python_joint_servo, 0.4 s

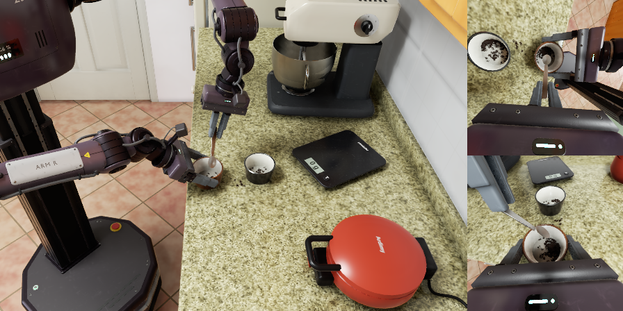R joints 51 10 -93 87 -12 -34 -115, 453 226 35, 43 66 -62, 84 -54 0, 83. L joints 100 66 -111 105 -72 16 -93, 430 283 117, -10 -27 -96, -64 -72 27, 11. Torso joints 830. Camera 962 -299 762, -46 57 -68, 77 64 2
right.servo_j([0.892, 0.175, -1.616, 1.522, -0.207, -0.587, -1.999])
right.gripper.move(0.083)
left.servo_j([1.737, 1.159, -1.934, 1.824, -1.260, 0.283, -1.616])
left.gripper.move(0.011)
torso.move(0.830)

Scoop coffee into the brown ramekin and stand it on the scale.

right.gripper.move(0.070)
left.servo_j([1.773, 1.118, -1.930, 1.752, -1.293, 0.132, -1.612])
left.gripper.move(0.000)
